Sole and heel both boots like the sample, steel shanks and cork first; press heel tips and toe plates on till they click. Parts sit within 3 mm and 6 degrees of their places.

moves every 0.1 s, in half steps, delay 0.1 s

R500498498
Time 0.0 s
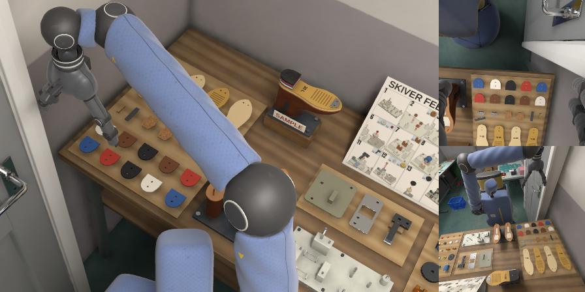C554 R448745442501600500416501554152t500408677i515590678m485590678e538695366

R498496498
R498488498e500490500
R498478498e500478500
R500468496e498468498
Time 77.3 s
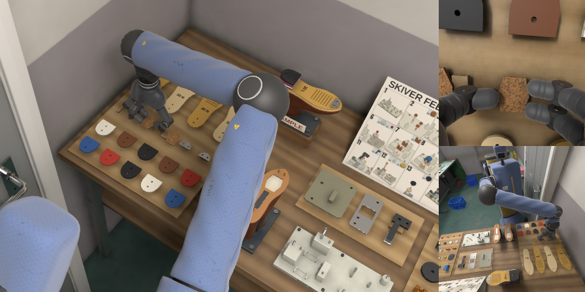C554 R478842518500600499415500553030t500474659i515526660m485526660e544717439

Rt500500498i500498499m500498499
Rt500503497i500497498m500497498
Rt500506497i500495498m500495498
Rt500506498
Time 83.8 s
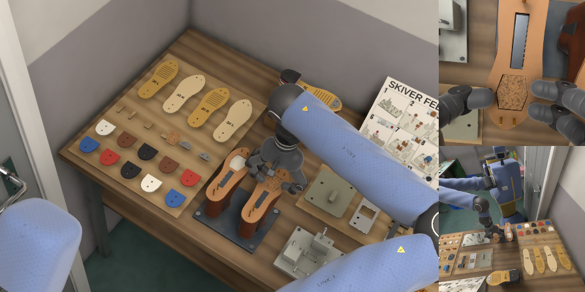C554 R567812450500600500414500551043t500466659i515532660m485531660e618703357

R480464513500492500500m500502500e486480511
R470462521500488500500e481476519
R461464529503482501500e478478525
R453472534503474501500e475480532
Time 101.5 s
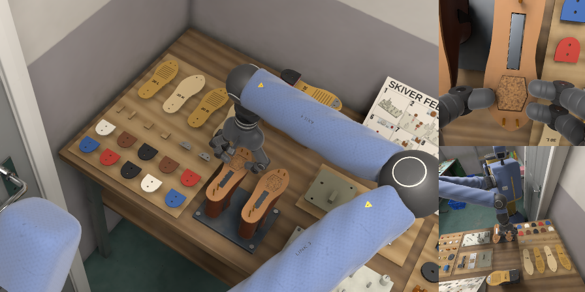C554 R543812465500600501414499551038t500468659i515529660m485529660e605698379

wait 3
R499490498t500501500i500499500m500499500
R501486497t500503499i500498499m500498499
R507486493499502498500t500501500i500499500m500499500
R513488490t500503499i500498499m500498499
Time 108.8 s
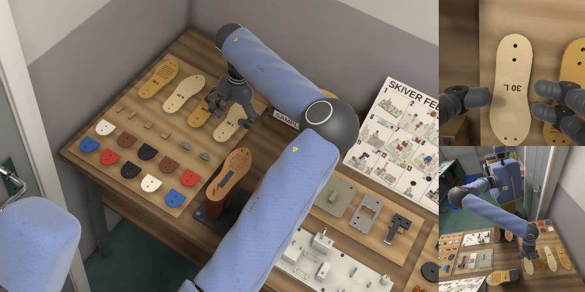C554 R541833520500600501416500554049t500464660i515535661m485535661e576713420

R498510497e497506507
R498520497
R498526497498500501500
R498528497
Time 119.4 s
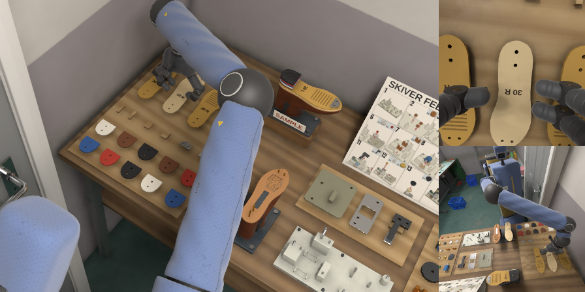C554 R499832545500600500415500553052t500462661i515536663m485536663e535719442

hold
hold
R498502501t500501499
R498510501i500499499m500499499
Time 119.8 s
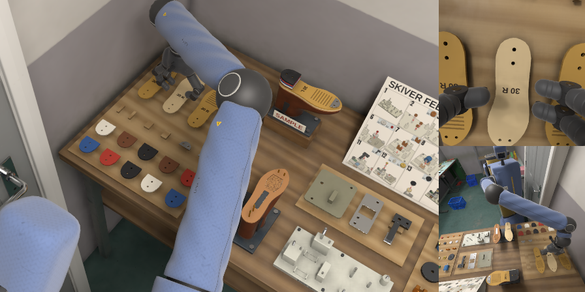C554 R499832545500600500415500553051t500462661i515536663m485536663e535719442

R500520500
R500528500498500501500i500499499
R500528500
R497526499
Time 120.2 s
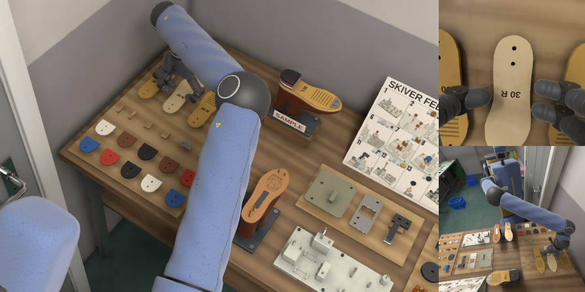C554 R500838546499600500415500553050t500463660i515535662m485535662e535722443

R499514498
R499504498
hold
hold
hold
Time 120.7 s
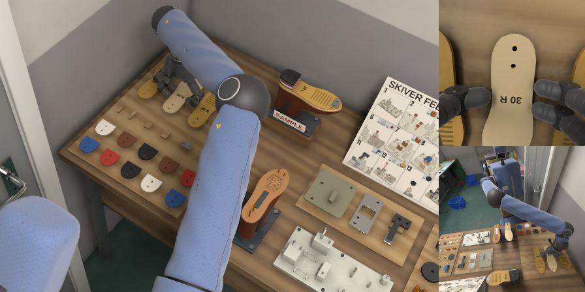C554 R500841546499600500415500553050t500463660i515535662m485535662e535725444

Rt500504498i500495498m500495498
hold
Rt500504499
Rt500498501i500494500m500499500
Rt500499500i500498499m500498499
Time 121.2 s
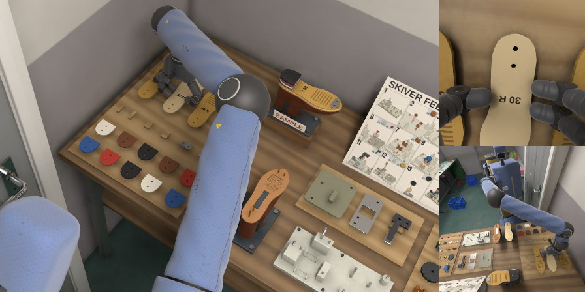C554 R500841546500600500415500553044t500466659i515531660m485533661e535725444

Rt500503499i500496498m500495498
Rt500509497i500495497m500493497
Rt500510497i500494498
R497494499t500510496m500492498
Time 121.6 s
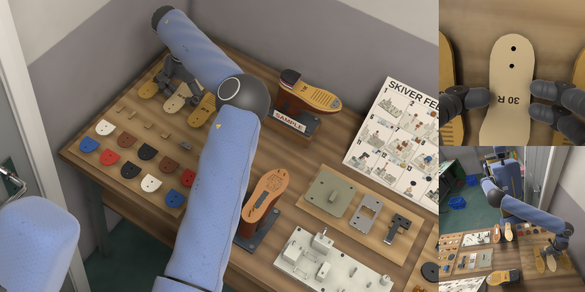C554 R500841546500600500415500553043t500465660i515530660m485531660e535725444

R497486499
R498472497
R500456493m500492497e491478496
R505440485e498464489
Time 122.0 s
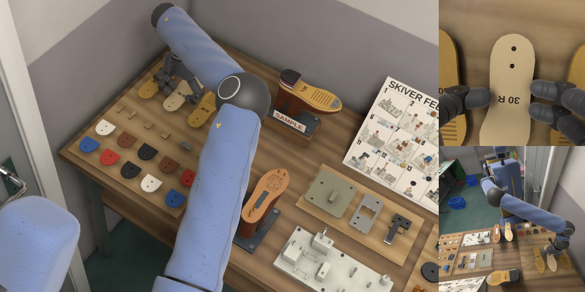C554 R500837546500600500415500553043t500465660i515530660m485531660e535724444

R511432472
R520432460
R526440444
R534448429
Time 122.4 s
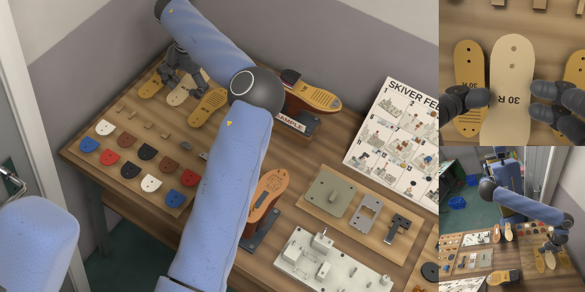C554 R504824539500600500415500553043t500465660i515530660m485531660e541713438

R540458416
R543468410e578466444
R545474406e579470441
R545476406e578478440
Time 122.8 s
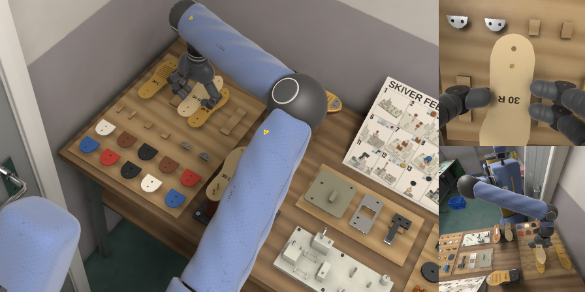C554 R513816521500600501415499553043t500465660i515530660m485531660e559703425

R546478403e576480436
R544478404
R544476404
R546478403
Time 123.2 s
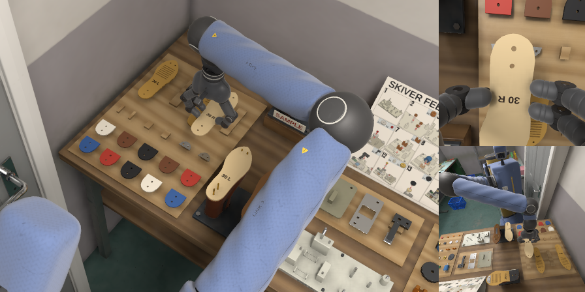C554 R523811500500600501415499553043t500465660i515530660m485531660e577697410

R547478405e563488428
R545478406e558488426
R545476406e557492422
R545478406e558498419
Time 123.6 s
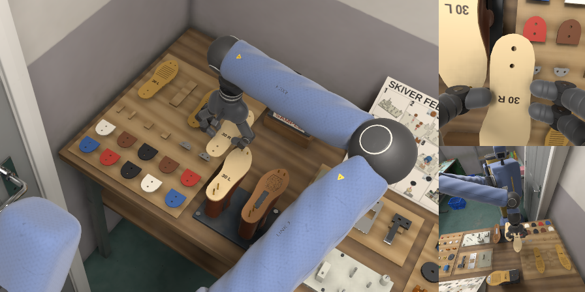C554 R534806479500600501415499553043t500465660i515530660m485531660e592694392

R546478403e557500417
R546478403e555504414
R546482403e552510413
R543490407e550516417
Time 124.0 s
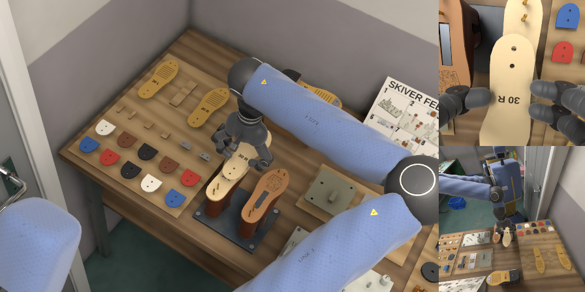C554 R545802459499600501415499553043t500465660i515530660m485531660e605693373

R542496413e546518422
R536500426e534510429
R529504440e517496440
R519504455e509492454
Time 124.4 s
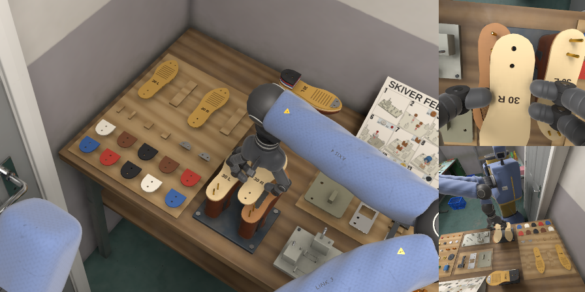C554 R554802441499600501415499553043t500465660i515530660m485531660e615696354

R511500472e506500472
R505500485e506504487
hold
hold
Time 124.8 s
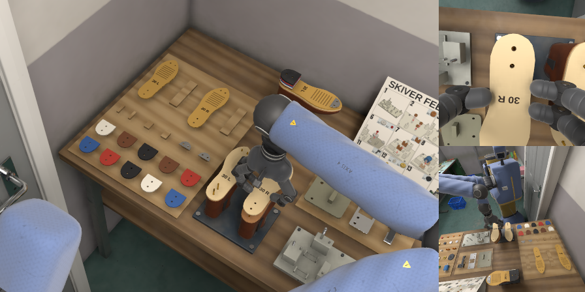C554 R557803436499600500415500553043t500465660i515530660m485531660e617695347

hold
hold
R496498500501498497500
R496500500501496497500t500510495
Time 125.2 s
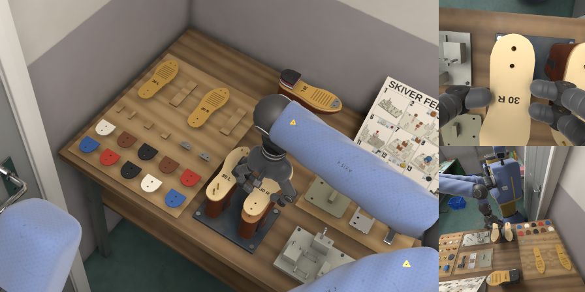C554 R557803436500600500415500553043t500465660i515530660m485531660e617695347

R496504500
R497506499
R497506499
R497506499
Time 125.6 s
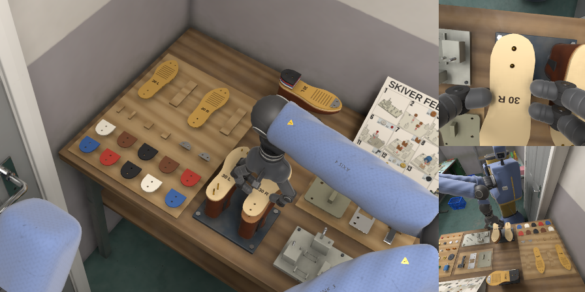C554 R557805436501600500414501552043t500465659i515530660m485532660e616695349

R497508499
R497508499
R496506498
R498506497
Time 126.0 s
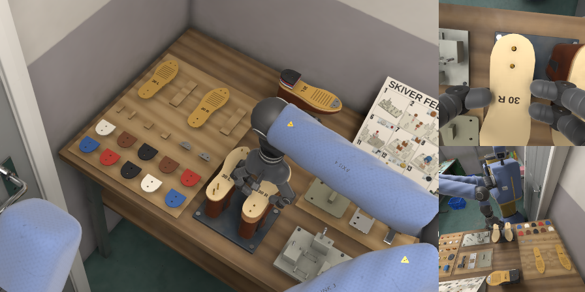C554 R557807436501600500414501552043t500465659i515530660m485532660e617696349

R499506498
R497508499
R497508499
R497506499
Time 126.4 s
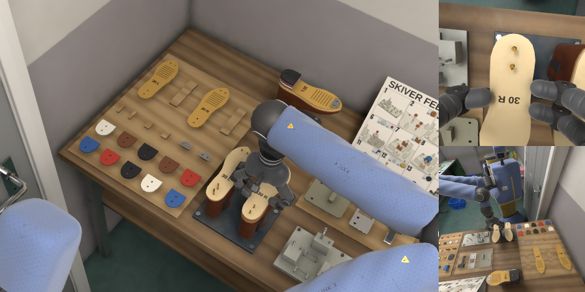C554 R557809436501600500414501552043t500465659i515530660m485532660e617697350

R497506499
R496506498
R496506498
R497506499
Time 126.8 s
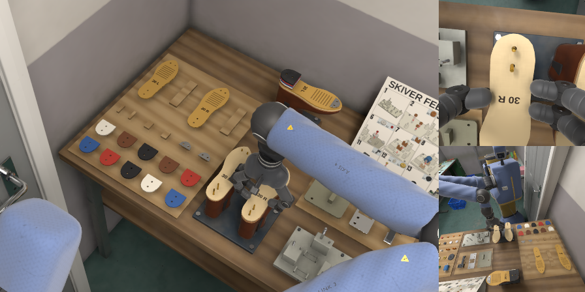C554 R557811436501600500414501552043t500465659i515530660m485532660e618698351

hold
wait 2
Rt500505497i500497499m500496498
Rt500499500i500499500m500499500
Rt500499501i500502500m500502500
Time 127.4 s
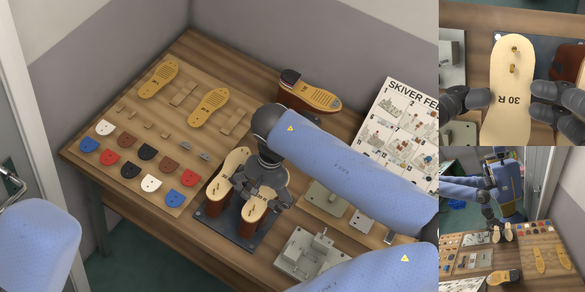C554 R557812436501600500414501552044t500465659i515530660m485532660e618699351

Rt500498504i500503500m500503500
Rt500499502i500505501m500504502
Rt500500499i500504501
Ri500503501m500502501
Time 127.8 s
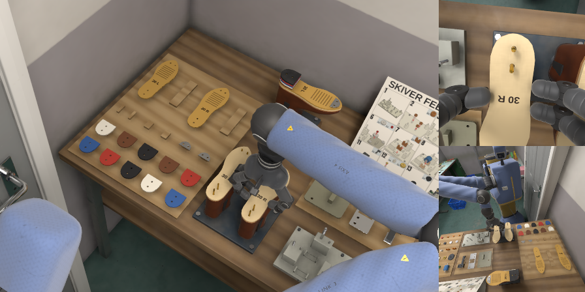C554 R557812436501600500414501552048t500463662i515534661m485535662e618699351

Rt500500499
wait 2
R497494499
R497486499
R495472503e493486497
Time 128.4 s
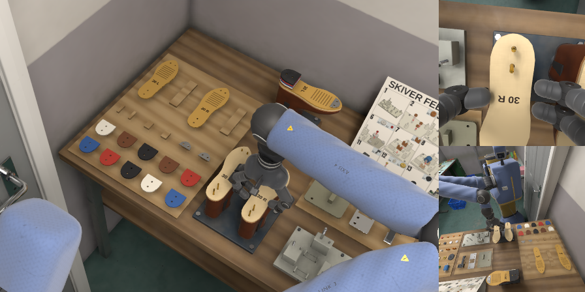C554 R557812436501600500414501552050t500463660i515535662m485536662e618699351

R489460509e487478501
R482452523e481476512
R474452537e475474528
R466458554e467474546
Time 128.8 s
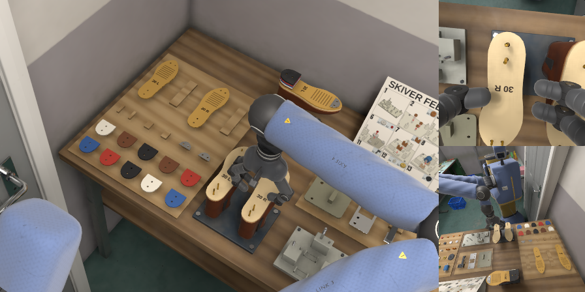C554 R555804439501600500414500552050t500463660i515535662m485536662e615694352

R456470570e461478562
R448486579501500502500e457484574
R443502587e456494584
R444514589503500501500e456504589
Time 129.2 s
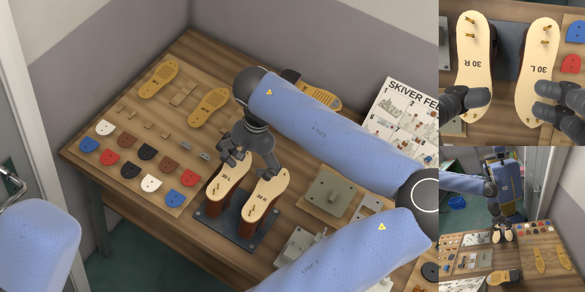C554 R546798453500600499414500552050t500463660i515535662m485536662e605688365

R443524590e454510590
R442526588e452514586
R442528588504502502500e451520584
R443530590e450524583
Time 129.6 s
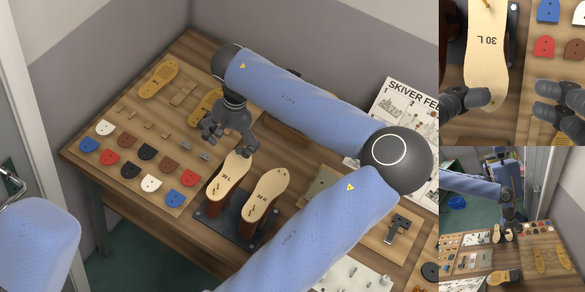C554 R533803473500600500414500552050t500463660i515535662m485536662e593688386

R445530589e447526582
R444530589e445528579
R443528587504500502500e443530575
R443528587
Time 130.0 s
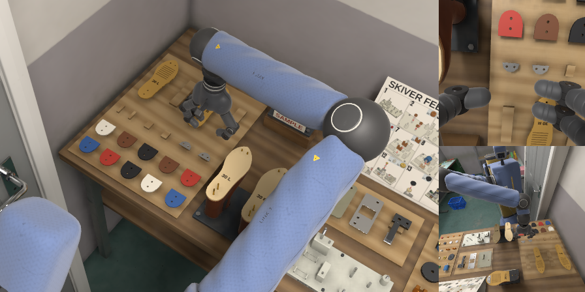C554 R521810493499600500415499552050t500463660i515536662m485536662e579692404

R444528589
R443530590
R444530589503502501500e429540568
R446528588504502502500e424538564
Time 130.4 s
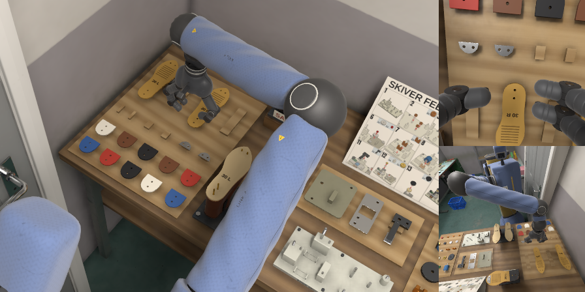C554 R508817513498600500415498552050t500463660i515536662m485536662e564699421

R446528588
R444530589
R446530590504500500500
R446528588
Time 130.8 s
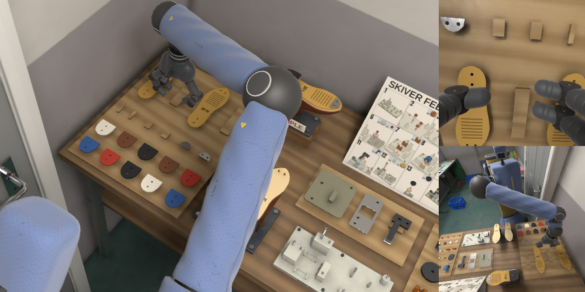C554 R496824533496600501415496553050t500463660i515536662m485536662e545708434

R449526581504502500500
R455522568
R467518556504500500500e423544531
R478512540
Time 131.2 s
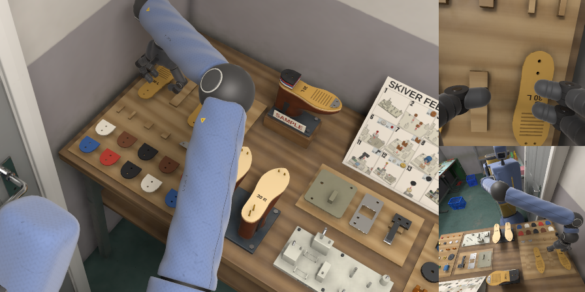C554 R484831552496600502416496553050t500463660i515536662m485536662e520721446

R483504525503500501500
R491502512
hold
hold
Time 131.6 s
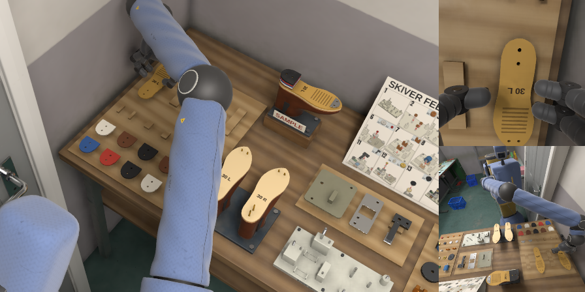C554 R481832557495600503416495553050t500463660i515536662m485536662e515724448

hold
hold
R497502499
R496510500
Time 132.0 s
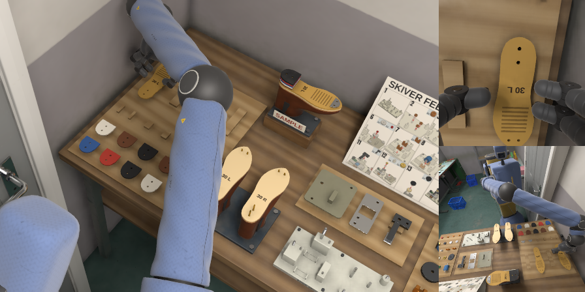C554 R481832557495600503416495553050t500463660i515536662m485536662e515724448

R495522503
R495528503498500501500e482550516
R494528501e482552516
R496526500
